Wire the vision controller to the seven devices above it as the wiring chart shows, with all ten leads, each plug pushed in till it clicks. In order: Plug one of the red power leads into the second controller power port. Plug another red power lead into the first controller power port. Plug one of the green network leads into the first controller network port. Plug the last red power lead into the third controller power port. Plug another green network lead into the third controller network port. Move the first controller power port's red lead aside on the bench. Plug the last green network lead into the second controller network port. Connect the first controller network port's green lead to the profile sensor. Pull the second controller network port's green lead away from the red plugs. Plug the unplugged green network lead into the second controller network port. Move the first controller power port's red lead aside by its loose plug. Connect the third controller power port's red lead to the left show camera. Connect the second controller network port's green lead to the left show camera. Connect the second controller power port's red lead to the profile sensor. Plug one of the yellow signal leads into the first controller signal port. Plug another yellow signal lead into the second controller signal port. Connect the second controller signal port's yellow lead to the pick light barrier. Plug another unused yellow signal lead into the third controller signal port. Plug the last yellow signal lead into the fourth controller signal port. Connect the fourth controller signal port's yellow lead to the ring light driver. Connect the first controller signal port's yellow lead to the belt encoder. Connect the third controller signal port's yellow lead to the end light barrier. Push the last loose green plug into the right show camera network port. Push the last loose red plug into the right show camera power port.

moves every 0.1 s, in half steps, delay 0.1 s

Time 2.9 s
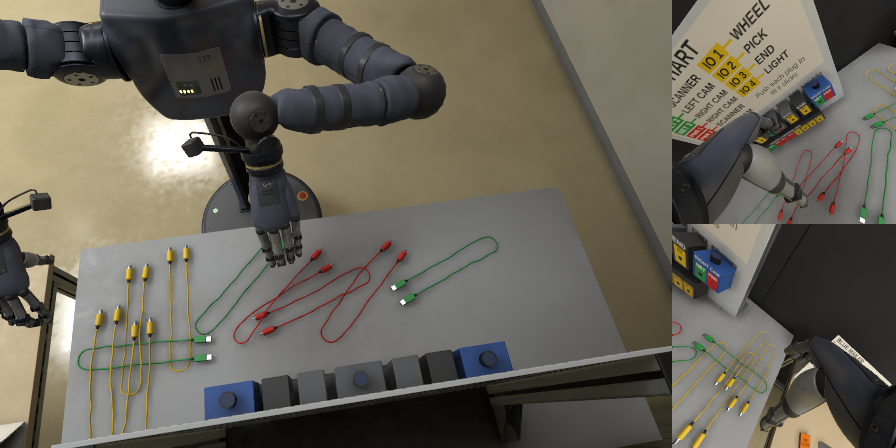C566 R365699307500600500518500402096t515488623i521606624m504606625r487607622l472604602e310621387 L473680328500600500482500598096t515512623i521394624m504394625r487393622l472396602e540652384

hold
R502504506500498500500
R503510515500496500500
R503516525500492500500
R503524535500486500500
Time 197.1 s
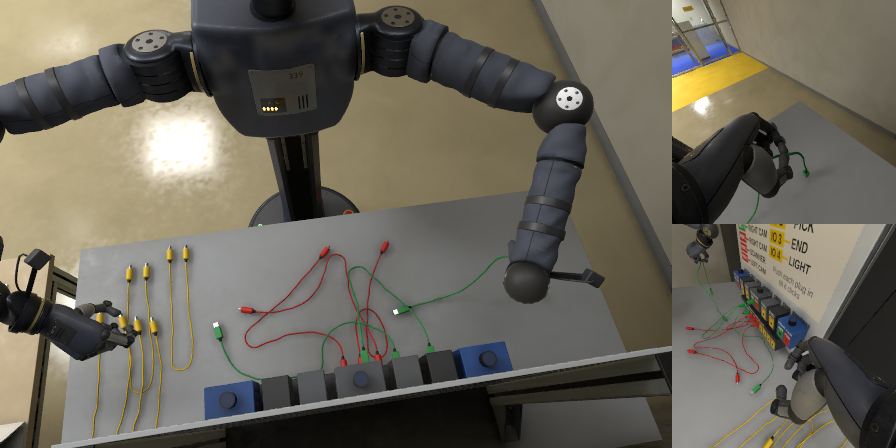C566 R403704293532588534573500431014t517526606i518568607m506543574r490540566l478540559e345652366 L613720324544590492482500402000t517462607i520451607m506455563r490457556l478459551e601650373

hold
hold
hold
hold
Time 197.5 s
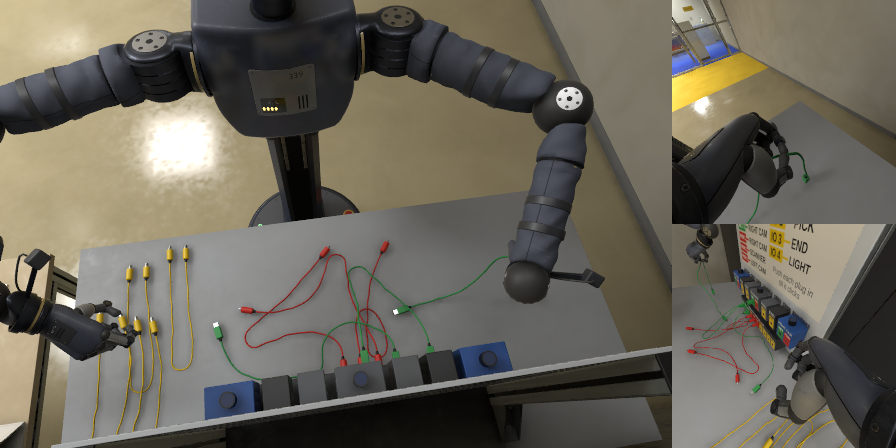C566 R403704293532588534573500431014t517526606i518568607m506543574r490540566l478540559e345652366 L613720324544590492482500402000t517462607i520451607m506455563r490457556l478459551e601650373

hold
hold
hold
hold
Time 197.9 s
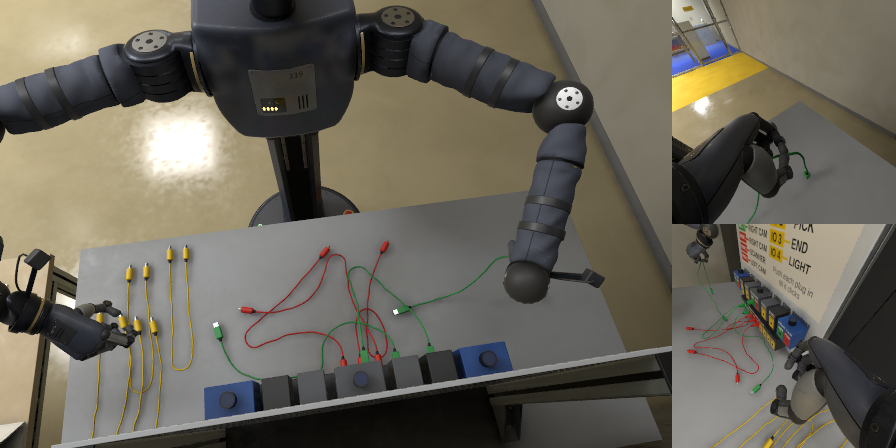C566 R403704293532588534573500431014t517526606i518568607m506543574r490540566l478540559e345652366 L613720324544590492482500402000t517462607i520451607m506455563r490457556l478459551e601650373

hold
hold
hold
hold
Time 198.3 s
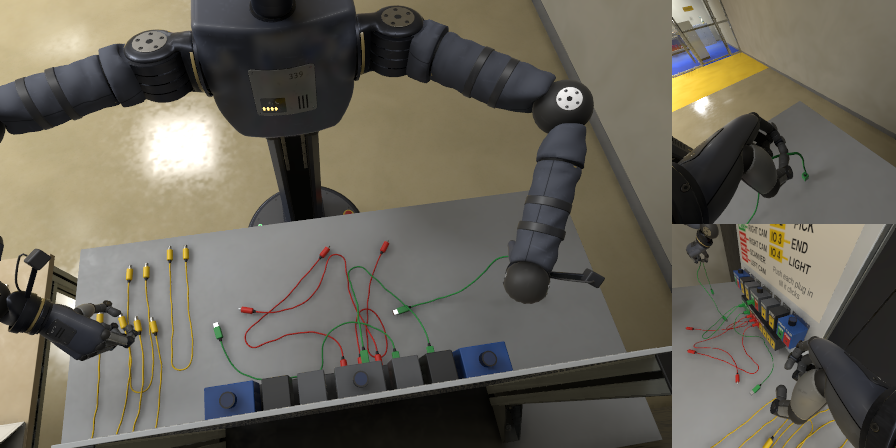C566 R403704293532588534573500431014t517526606i518568607m506543574r490540566l478540559e345652366 L613720324544590492482500402000t517462607i520451607m506455563r490457556l478459551e601650373

hold
hold
hold
hold
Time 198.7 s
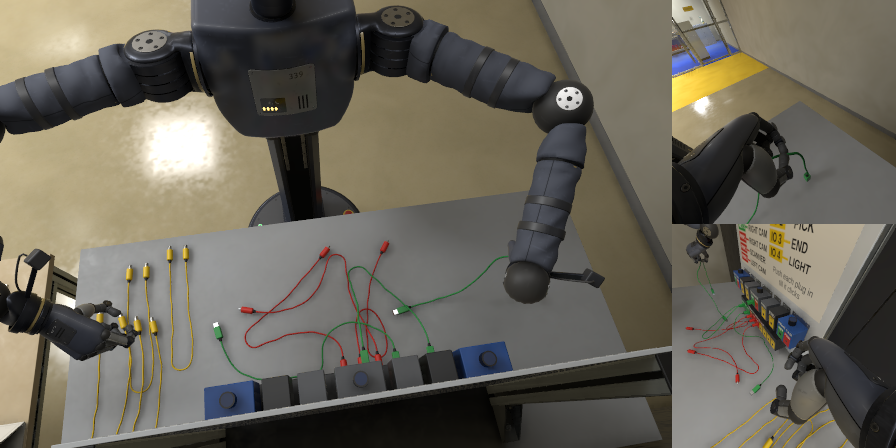C566 R403704293532588534573500431014t517526606i518568607m506543574r490540566l478540559e345652366 L613720324544590492482500402000t517462607i520451607m506455563r490457556l478459551e601650373

hold
hold
hold
hold
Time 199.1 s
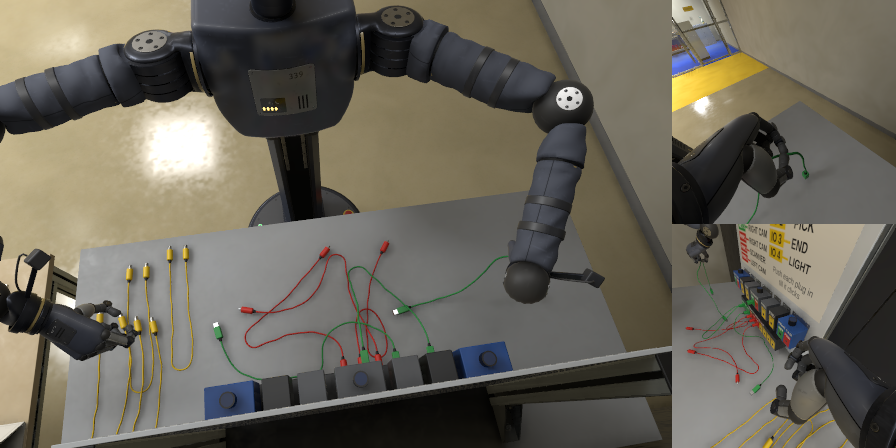C566 R403704293532588534573500431014t517526606i518568607m506543574r490540566l478540559e345652366 L613720324544590492482500402000t517462607i520451607m506455563r490457556l478459551e601650373

hold
hold
hold
hold
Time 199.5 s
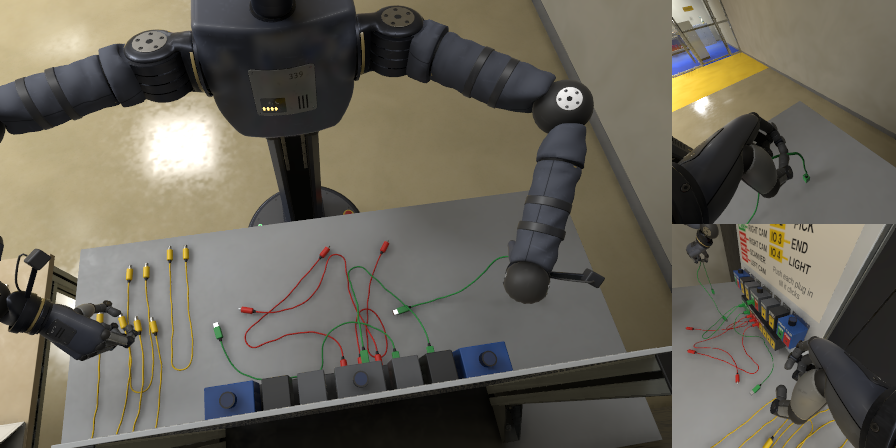C566 R403704293532588534573500431014t517526606i518568607m506543574r490540566l478540559e345652366 L613720324544590492482500402000t517462607i520451607m506455563r490457556l478459551e601650373

hold
hold
hold
hold
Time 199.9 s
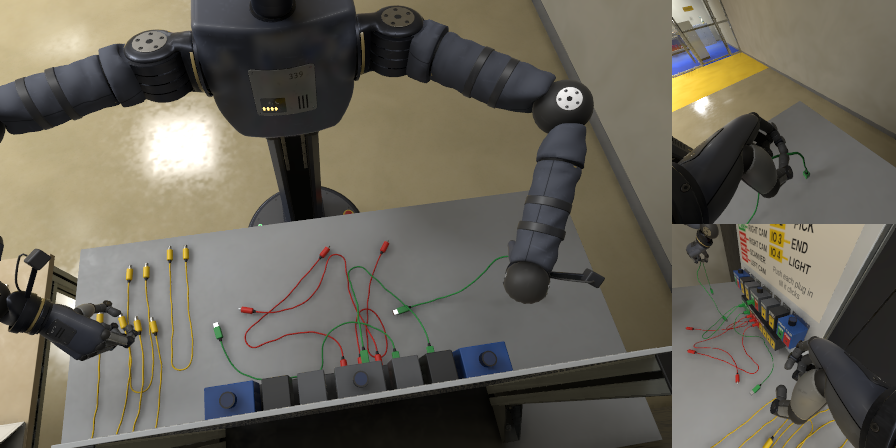C566 R403704293532588534573500431014t517526606i518568607m506543574r490540566l478540559e345652366 L613720324544590492482500402000t517462607i520451607m506455563r490457556l478459551e601650373

hold
hold
hold
hold
